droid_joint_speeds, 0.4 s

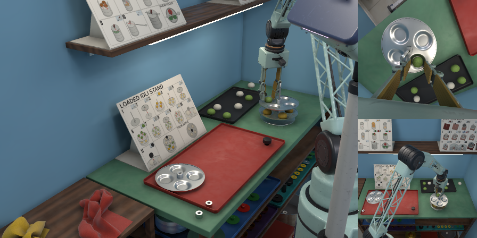R joints 50 29 107 1 37 -9, 513 -569 937, 8 -7 -99, 67 74 0, 49. Torso joints 14. Camera -175 1226 1715, 51 -74 -43, -83 -56 -2

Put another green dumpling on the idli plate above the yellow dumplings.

[0.00, -0.01, -0.01, 0.00, 0.02, 0.00, 0.70, 0.000]
